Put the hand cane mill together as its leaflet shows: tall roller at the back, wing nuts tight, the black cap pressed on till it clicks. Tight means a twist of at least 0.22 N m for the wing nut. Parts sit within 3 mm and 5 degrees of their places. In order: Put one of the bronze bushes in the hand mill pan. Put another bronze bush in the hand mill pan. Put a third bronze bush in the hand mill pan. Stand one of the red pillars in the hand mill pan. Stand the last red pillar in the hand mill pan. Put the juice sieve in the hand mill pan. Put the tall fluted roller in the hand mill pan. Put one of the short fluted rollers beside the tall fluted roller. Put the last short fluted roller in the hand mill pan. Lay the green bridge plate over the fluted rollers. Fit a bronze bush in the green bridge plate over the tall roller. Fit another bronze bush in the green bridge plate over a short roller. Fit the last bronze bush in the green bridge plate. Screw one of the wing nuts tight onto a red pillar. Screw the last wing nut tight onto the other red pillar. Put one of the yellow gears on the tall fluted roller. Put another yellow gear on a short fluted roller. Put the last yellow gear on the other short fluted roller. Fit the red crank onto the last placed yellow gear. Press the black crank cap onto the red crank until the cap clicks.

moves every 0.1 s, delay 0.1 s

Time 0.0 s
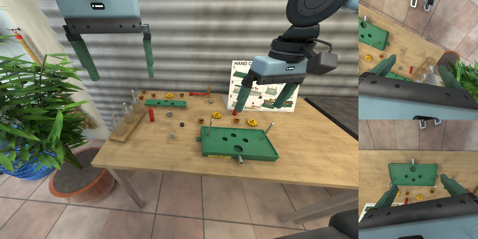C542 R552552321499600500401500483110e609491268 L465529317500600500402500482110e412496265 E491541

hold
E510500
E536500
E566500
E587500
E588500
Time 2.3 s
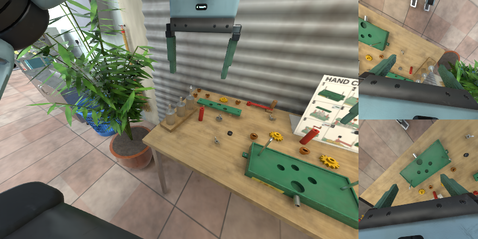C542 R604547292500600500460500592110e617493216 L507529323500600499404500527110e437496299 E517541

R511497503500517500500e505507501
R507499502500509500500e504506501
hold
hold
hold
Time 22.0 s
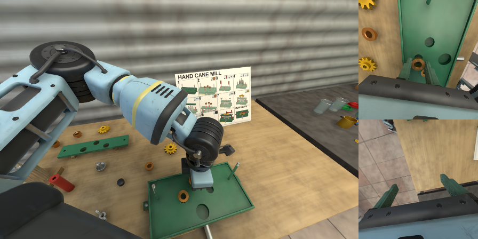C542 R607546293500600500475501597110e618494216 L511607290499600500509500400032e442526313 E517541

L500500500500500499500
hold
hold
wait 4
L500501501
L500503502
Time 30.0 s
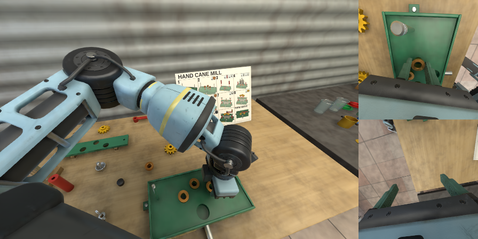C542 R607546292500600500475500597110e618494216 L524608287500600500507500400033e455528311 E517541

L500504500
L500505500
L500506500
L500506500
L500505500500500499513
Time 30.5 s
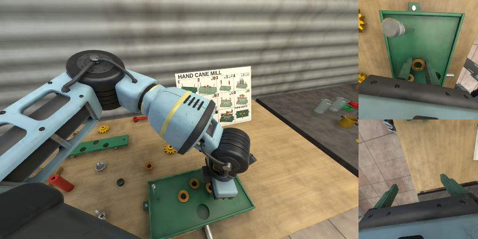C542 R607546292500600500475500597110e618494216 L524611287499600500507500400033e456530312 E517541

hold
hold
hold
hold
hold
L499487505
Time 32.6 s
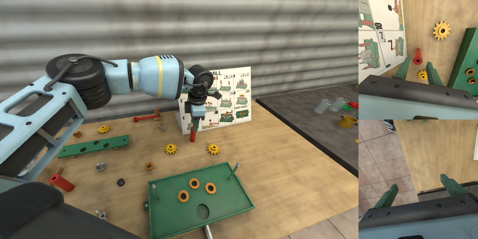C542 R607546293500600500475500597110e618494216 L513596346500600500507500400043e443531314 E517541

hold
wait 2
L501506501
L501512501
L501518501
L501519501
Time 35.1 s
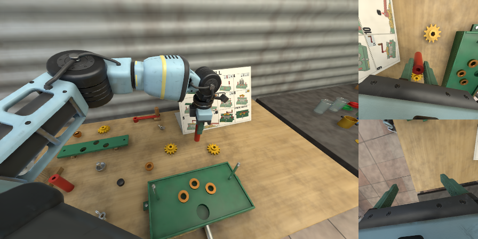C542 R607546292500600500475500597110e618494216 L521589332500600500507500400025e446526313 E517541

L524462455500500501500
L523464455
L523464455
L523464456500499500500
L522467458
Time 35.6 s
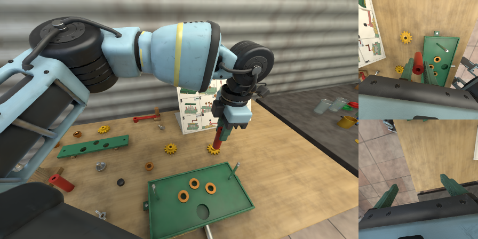C542 R607546292500600500475501597110e618494216 L533571310500600500508500400025e456514306 E517541

L516482469
L510497481
L505502491
hold
hold
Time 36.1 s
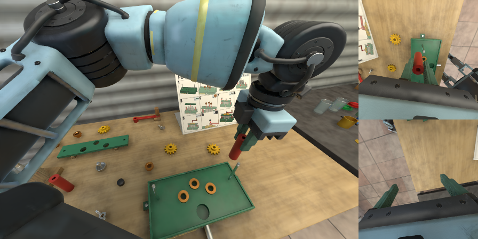C542 R607546292500600500475500597110e618494216 L538567300500600500508500400025e461511303 E517541

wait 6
L501500499
L502500497
L504500496
L504501495
L503501495
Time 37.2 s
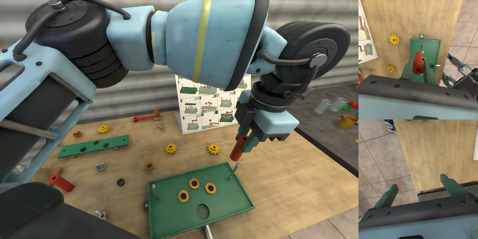C542 R607546292500600500475500597110e618494216 L540567299500600500508500400025e463511303 E517541

L503501496
L504501496
L504501496
L504501496
L503501497
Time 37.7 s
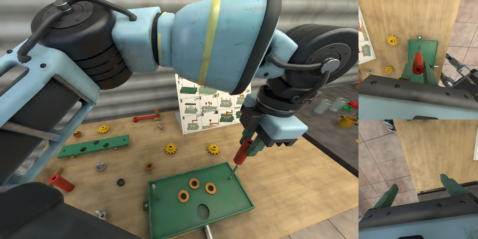C542 R607546292500600500475500597110e618494216 L542568297500600500508500400025e465512302 E517541

L501503498
L500504500
L499504500
L499504500
L500504500
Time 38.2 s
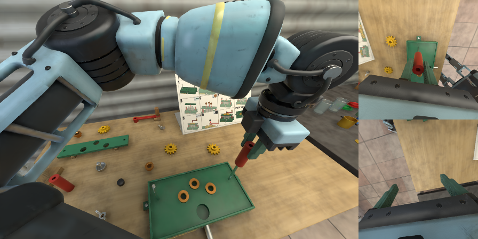C542 R607546292500600500475500597110e618494216 L542570296500600500508500400025e465512302 E517541

L500505500
L500505500e500500500
L500505500e500500500
Le500500500
L500501500
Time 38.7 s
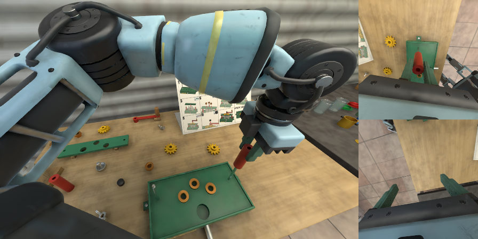C542 R607546292500600500475500597110e618494216 L542573296500600500508500400025e465513303 E517541

hold
hold
L500507500
L500515500
L500522500
L500526500
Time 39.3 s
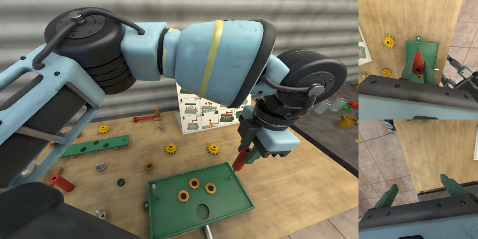C542 R607546293500600500475500597110e618494216 L542577296500600500508500400025e466516304 E517541

L500528500
L501527500
L500527500
L500525500
L501520500e502507501
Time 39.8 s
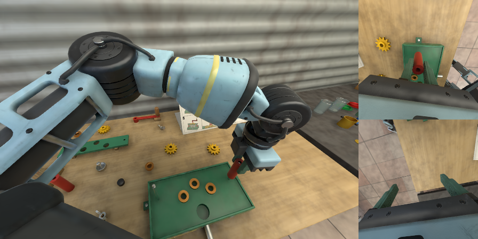C542 R607546292500600500475500597110e618494216 L542593296500600500508500400025e467523306 E517541

L501513500500500499512
L501506500
L500502500
hold
hold
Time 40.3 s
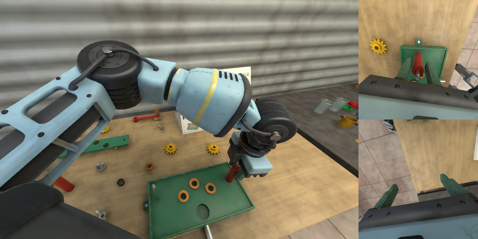C542 R607546292500600500475500597110e618494216 L542597296500600500508500400037e467524306 E517541

hold
L500480500
L500461500
L499458500
L499467499
L500481500
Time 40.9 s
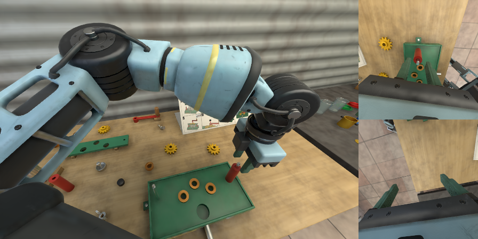C542 R607546292500600500475500597110e618494216 L542580296501600500508500400037e465517304 E517541

L500494500
hold
hold
B499499504
B496495514
B492489527
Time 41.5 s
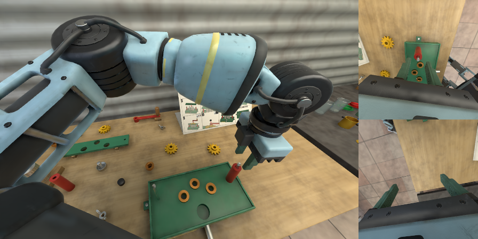C542 R607546292500600500475501597110e618494216 L542580296501600500508500400037e466516304 E517541

B488483541
B485479553
B483475562
B481472569
L501500500 B481471571
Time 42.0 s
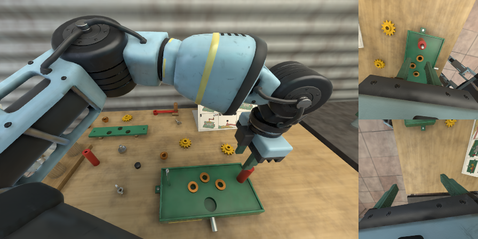C542 R607546292500600499475501597110e618494216 L542580296501600500508500400037e466516304 E517541

B481471571
B482473569
B483475563
B485479554
B489484542
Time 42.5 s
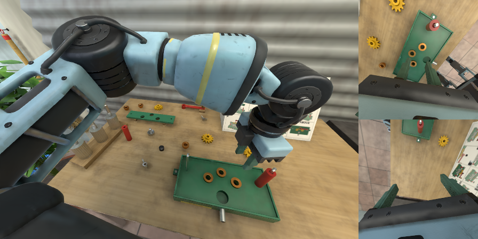C542 R607546292500600499475501597110e618494216 L542580296501600500508500400037e465516304 E517541

B492489529
B496494515
hold
hold
hold
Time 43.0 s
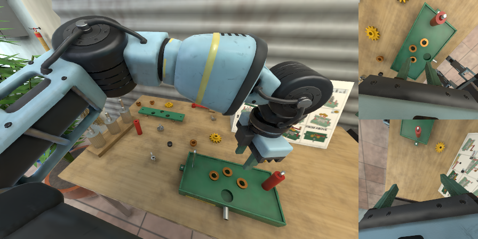C542 R607546292500600500475501597110e618494216 L542580296500600500508500400037e465516304 E517541

hold
hold
L484500510500501500507
L467501522500502500500
L454502530500502500500
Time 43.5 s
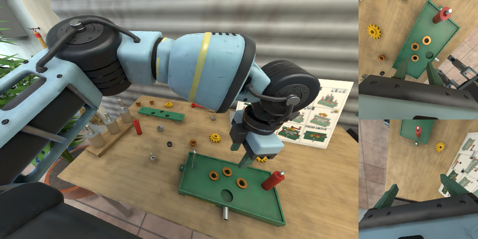C542 R607546292500600500475500597110e618494216 L535580301501600500506500400044e458516307 E517541

L448502533500502501500
L446501534500503501500e446502510
L446502535500503500500e446502506
L446505535500503500500
L445508535500503500500
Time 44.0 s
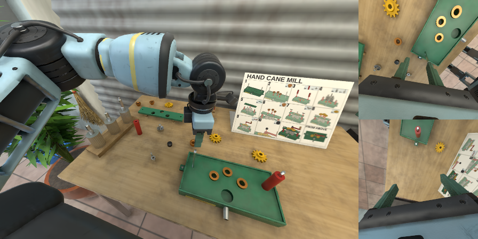C542 R607546293500600500475500597110e618494216 L502582321501600500501500400044e428519311 E517541

L445511535500503501500
L447512535500503501500
L447513534e460512493
L447512534500502500500e461510490
L447512534500503500500e466511490
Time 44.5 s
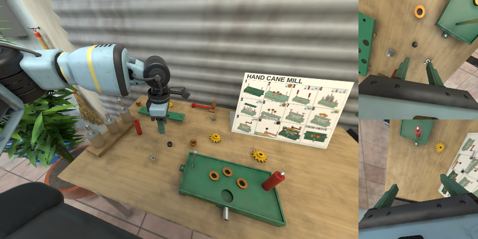C542 R607546292500600500475500597110e618494216 L472589339501600500495500400044e404526308 E517541

L447513535500503501500e470513490
L447513535500503501500e474512490
L450512533500503500500e477511490
L461511525e485507493
L475511516e492508497
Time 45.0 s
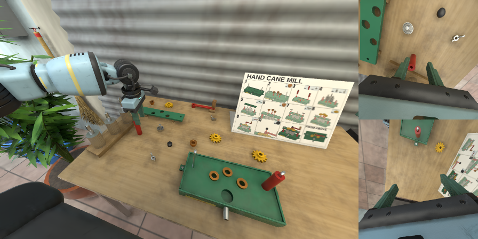C542 R607546293500600500475500597110e618494216 L448595354501600499491499400044e391532303 E517541

L489506508501501501500e496504498
L497502502
hold
hold
hold
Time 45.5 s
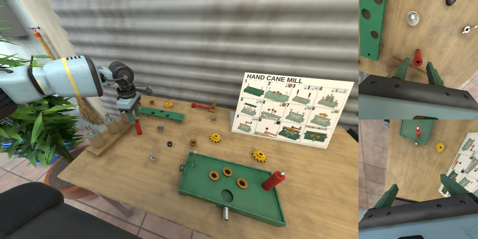C542 R607546292500600500475500597110e618494216 L444597356500600500490500400044e390533302 E517541

hold
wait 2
L500510501
L500520501
L500523500
L500518500
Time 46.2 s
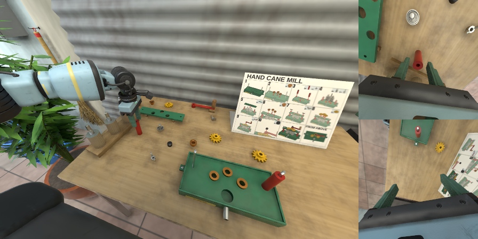C542 R607546292500600500475500597110e618494216 L444603356500600500490500400044e390536303 E517541

L500511500
hold
hold
L500499500500499500460
L500499500500499500460
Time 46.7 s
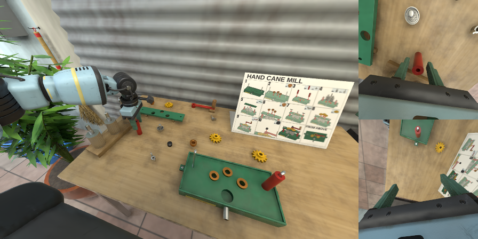C542 R607546292500600500475500597110e618494216 L444606356500600500491500400029e390537303 E517541

L500500500500500500464
hold
hold
hold
L509487493
L520473484
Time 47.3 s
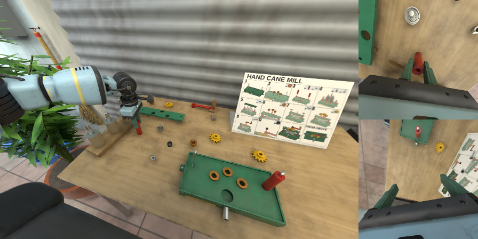C542 R607546292500600500475501597110e618494216 L446604355500600500491500400025e390536303 E517541

L534467475500501500500
L543469466e516480505
L546471463500501500500e520479506
L547471463e524481507
L548471463499501500500e527481507
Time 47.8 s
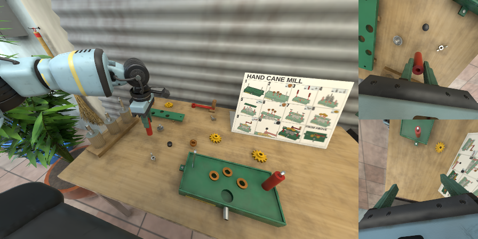C542 R607546292500600500475501597110e618494216 L471586336500600500489500401025e399526306 E517541

L548470463e531478506
L548471463500501500500
L548471463
L547471463500501499500
L544473465499501499500e540479498
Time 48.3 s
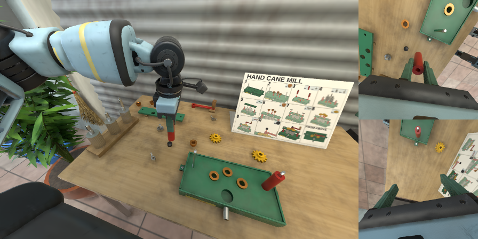C542 R607546293500600500475501597110e618494216 L495571318500600500487500401025e419515309 E517541

L535483472
L524494481500501500500
L512499492
L503500498
hold
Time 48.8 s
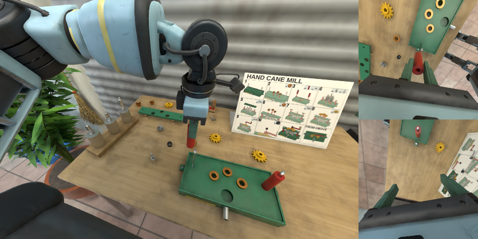C542 R607546293500600500475500597110e618494216 L507567310500600500486500401025e430510308 E517541

hold
hold
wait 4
L501500499
L503500498
L505501497
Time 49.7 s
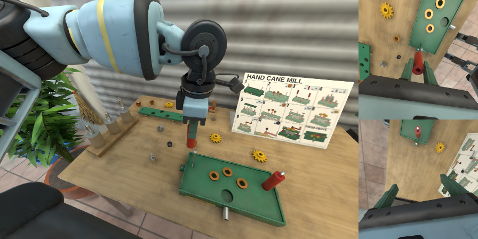C542 R607546293500600500475500597110e618494216 L507567309500600500486500401025e430511308 E517541

L505501497
L505501497
L504501497
L504501497
L504501497
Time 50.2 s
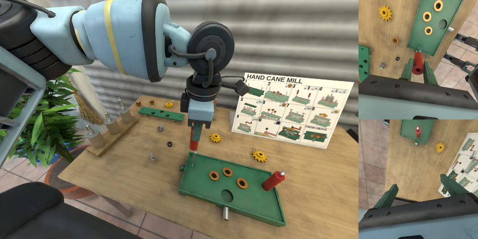C542 R607546293500600500475500597110e618494216 L510568308500600500486500401025e433511308 E517541

L504501497
L503502498
L502504499
L500505500
L500504500
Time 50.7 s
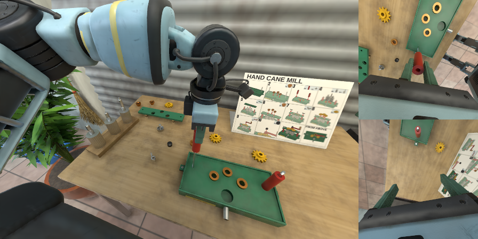C542 R607546293500600500475500597110e618494216 L511569307500600500486500401025e434511309 E517541

L500503500
L500503500
L500504500
L500505500
L500505500
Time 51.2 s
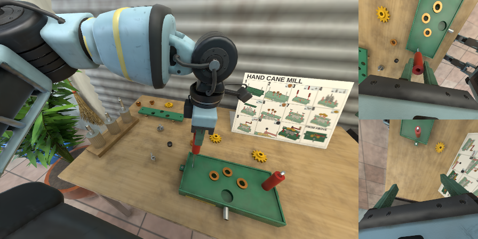C542 R607546293500600500475500597110e618494216 L511572307500600500486500401025e434512309 E517541

L500503500
L500502500
hold
L500500500
hold
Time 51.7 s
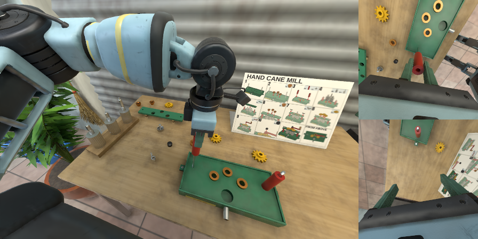C542 R607546293500600500475500597110e618494216 L511573307500600500486500401025e434513309 E517541

hold
L500505500
L500513500
L500521500e502508503
L500526500e502508503
L500528500
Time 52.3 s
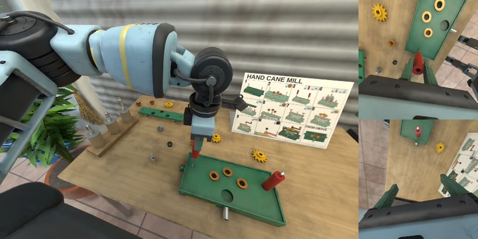C542 R607546292500600500475500597110e618494216 L511580307500600500486500401025e435516311 E517541

L500528500
L500527500
L500525500
L500521500
L500515500500500500512
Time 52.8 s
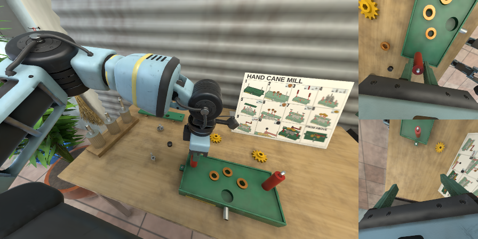C542 R607546292500600500475500597110e618494216 L511596306500600500486500401025e436523313 E517541

L500507500
L500502500
hold
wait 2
L500483500
L499466501500500500493
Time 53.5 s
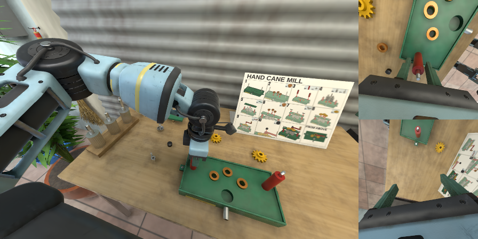C542 R607546292500600500475500597110e618494216 L511597306500600500486500401037e436523313 E517541

L495456507e489478493
L488459516e484480493
L479479531
L471505543
L468521548
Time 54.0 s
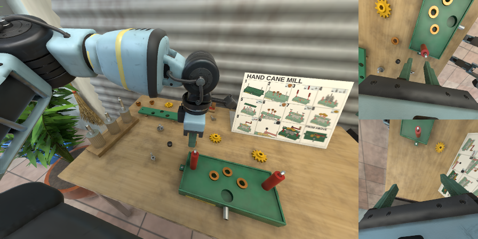C542 R607546292500600500475500597110e618494216 L502581319500600500486500401030e426518311 E517541

L468526547
L469526545
L469526545e482516501
L469526546e487515501
L469526546e489517501
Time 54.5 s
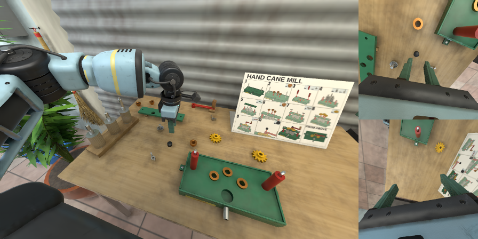C542 R607546293500600500475500597110e618494216 L486594342500600500486500401030e415529312 E517541

L469526545e493518502
L472524543
L479521532
L487517520
L494509509
